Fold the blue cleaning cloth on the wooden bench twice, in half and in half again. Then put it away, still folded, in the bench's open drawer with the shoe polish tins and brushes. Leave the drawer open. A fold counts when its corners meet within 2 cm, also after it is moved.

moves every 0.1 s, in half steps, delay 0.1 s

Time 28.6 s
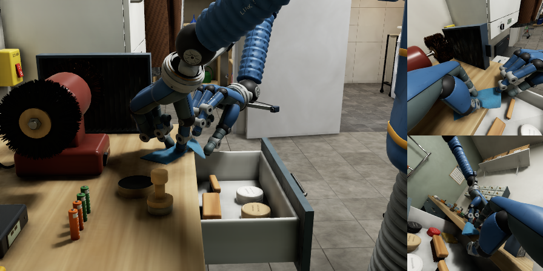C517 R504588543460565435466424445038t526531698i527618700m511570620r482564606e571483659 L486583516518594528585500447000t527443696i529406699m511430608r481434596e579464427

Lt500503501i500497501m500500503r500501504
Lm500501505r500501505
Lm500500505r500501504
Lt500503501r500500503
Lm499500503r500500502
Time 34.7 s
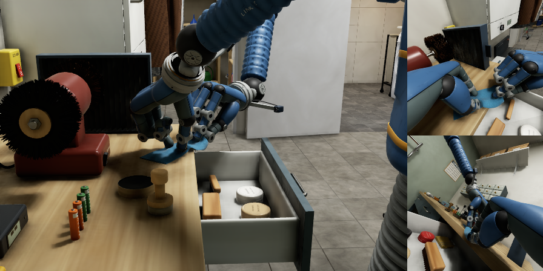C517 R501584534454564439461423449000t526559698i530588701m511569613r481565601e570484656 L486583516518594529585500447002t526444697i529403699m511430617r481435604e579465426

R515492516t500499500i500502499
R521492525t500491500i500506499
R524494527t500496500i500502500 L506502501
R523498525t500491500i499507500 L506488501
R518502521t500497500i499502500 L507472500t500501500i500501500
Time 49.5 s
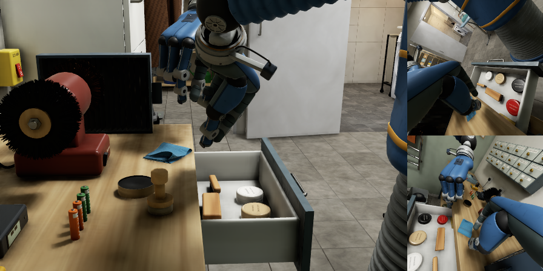C517 R495555536492599490449488415018t526544698i528606700m511570619r481565606e584419605 L509567482464591521450500413003t526446698i529404700m511430620r481436607e601475390

R546480618496512500500 L501496523
R547484619496512500500e525488617 L500496522
R547486619494512502500e530498626 L500496522
R547486619494514502500e537504626
R549488618494514502500e545508619 L503496508
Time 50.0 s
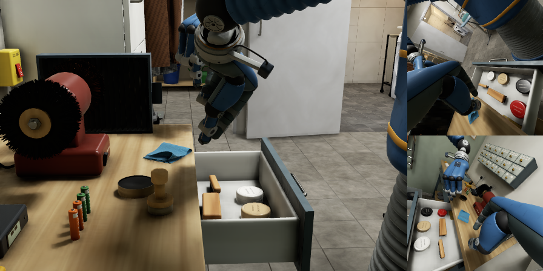C517 R505550562488598487442482421018t526544698i528606700m511570619r481565606e593414638 L508567487463591521450500414003t526446698i529404700m511430620r481436607e599475392

R548486616496514500500e553510613
R548486616496512500500
R547488615494512502500
R549490614494512502500
R549490614496514500500
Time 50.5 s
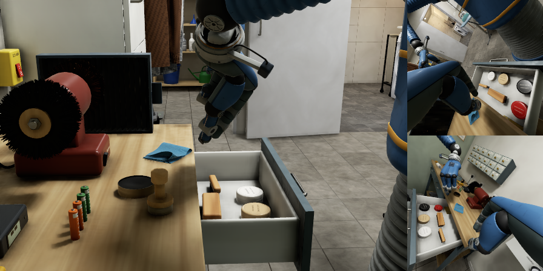C517 R515546588483597483434476429018t526544698i528606700m511570619r481565606e610419675 L508567487463591522450500414003t526446698i529404700m511430620r481436607e599475392

R547488608497514499500e569488541
R532492572499510498500e540482510
R516498533e503476482
Re477470460
R501502497e473470461
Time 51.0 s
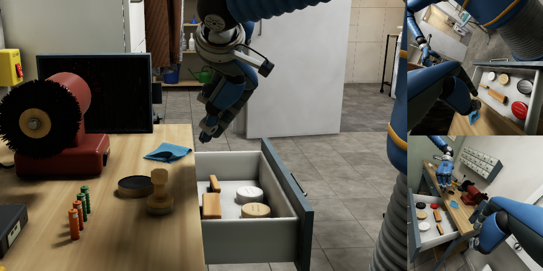C517 R522544606480596480429472435018t526544698i528605700m511570619r481565606e627424692 L509567488463591521450500413003t526446698i529404700m511430620r481436607e599475392

Re478480469
hold
R506496501
hold
hold
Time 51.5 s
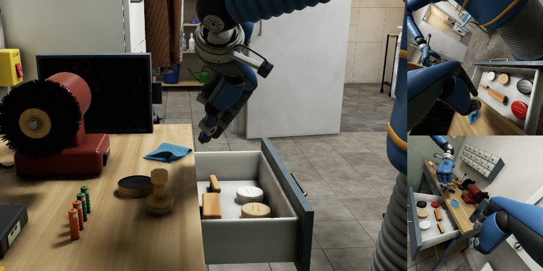C517 R522545606481597482429474434018t526544698i528606700m511570619r481565606e626421689 L508567488463591521450500414003t526446698i529404700m511430620r481436607e599475392

hold
L502498496
L501498494
hold
R502498499
hold
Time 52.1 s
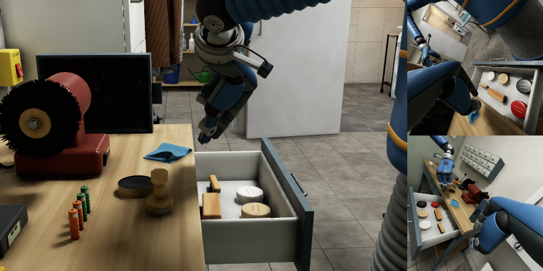C517 R522545606481597482429474434018t526544698i528606700m511570619r481565606e625420688 L508567487463591521450500413003t526446698i529404700m511430620r481436607e599475392

hold
R503496498
L487502517
L460508549500498500500
L434514580
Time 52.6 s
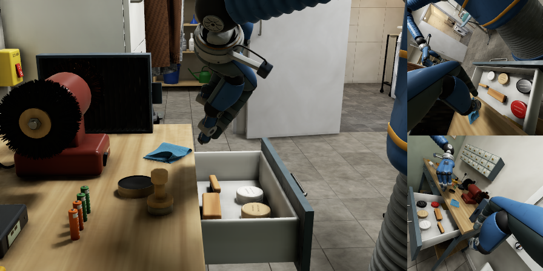C517 R522545605481597482429474434018t526544698i528606700m511570619r481565606e625420688 L508568487463591521450500413003t526446698i529404700m511430620r481436607e598475393

L422518594498496501500
L427522587
L440526569
L453532546
L467536526500496504500e471544552
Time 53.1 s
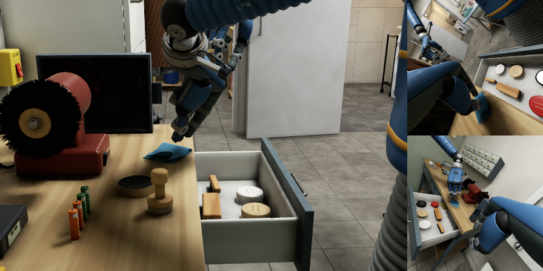C517 R521545606482597482429474434018t526544698i528606700m511570619r481565606e625420689 L492573506465591520451501413003t526446698i529404700m511430620r481436607e583480413

L478536514e480544536
L489532505
L497524502
L501520497
L503514498500496500500
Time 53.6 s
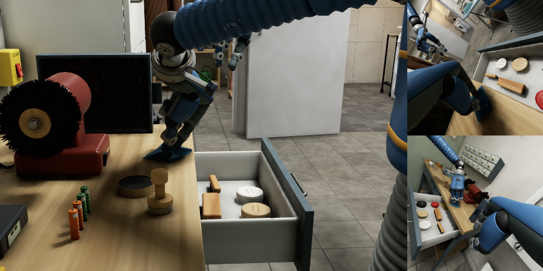C517 R522545605481597482429474434018t526544698i528606700m511570619r481565606e626421689 L486581510464591520452500412003t526446698i529404700m511430620r481436607e579486420

L502508499499490498500
L501506502497480495500
L499504503496470493500
L498504504495464492500
L497504502495460489500i499498500
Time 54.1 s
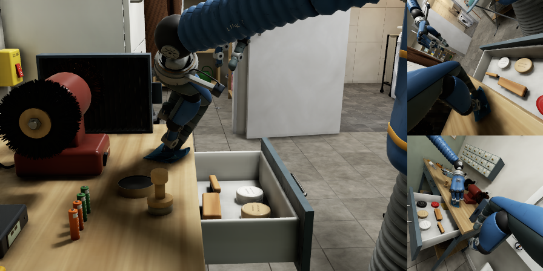C517 R522545605481597482429474434018t526544698i528606700m511570619r481565606e625420688 L486582511464592515462501407003t526446698i529406700m511430620r481436607e579484420

L498504504495460489500i499497500
L497504502498460489500
L497504502498460489500
L497504499498460489500i499496501
L496504500498460489500
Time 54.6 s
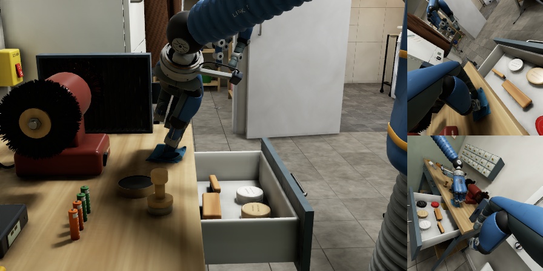C517 R522545606482597482429474434018t526544698i528606700m511570619r481565606e625420688 L485582511470595503493501400003t526446698i529405699m511430620r481436607e579475421

L496502500500460488500
L497504499500460488500
L496504498502460489500i499496502
L496504498501460490500
L498504497502460489500
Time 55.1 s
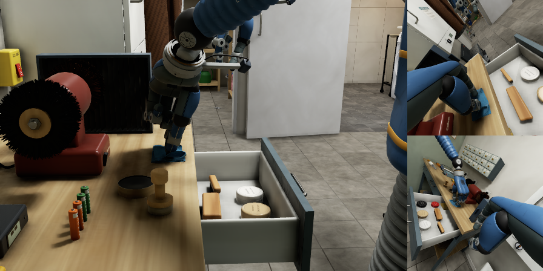C517 R522545606482597482429474434018t526544698i528606700m511570619r481565606e625420688 L484582512480598495525500403003t526446698i529405700m511430620r481436607e579465427

L498504497502460489500i499496501
L497504495504460491500
L497504495504460491500
L497504492504460491500
L500504493504460491500
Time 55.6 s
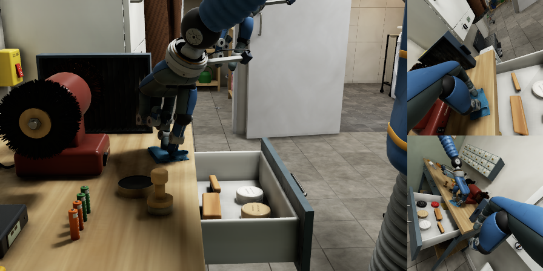C517 R522545606481597482429474434018t526544698i528606700m511570619r481565606e625420688 L483582511491599495555501416003t526446698i529404701m511430620r481436607e579455435

L502504492506460491500
L506504491506460491500
L511504491506460491500
L515504490506460491500i500497500
L518504491507460493500
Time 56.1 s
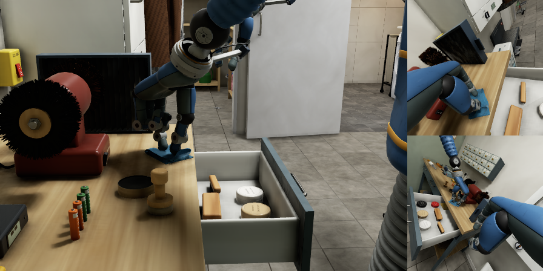C517 R522545606482597482429474434018t526544698i528606700m511570619r481565606e625420688 L483582511499600501578501438003t526446698i529403701m511430620r481436607e579445445

L521504492507462493500t501501501
L523504492507462493500i499500500
L525504491507460493500t501502501
L525504491508460495500i500501499
L523504492508460495500t500503500i500502499
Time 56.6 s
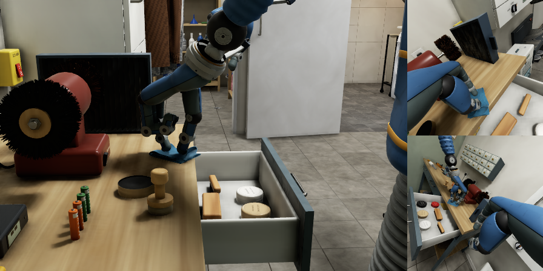C517 R522545605482597482429474434018t526544698i528606700m511570619r481565606e625420688 L487582510502600510594501465003t527445698i529401701m511430620r481436607e582436456

L521504492510460496500
L518504491510460496500t500504500i500501500
L515504490510460496500i500501500
L512504492508470497500i500501500
L508502495503482498500t500503501
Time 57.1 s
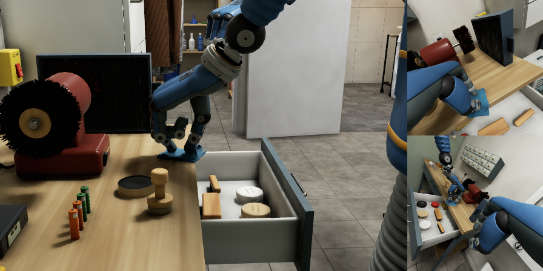C517 R522545606482597482429474434018t526544698i528606700m511570619r481565606e625420688 L490582509500598519600501497003t527446697i529403700m511430620r481436607e584430469

Li500501500
hold
Lt500502501
hold
L508494497i500500501
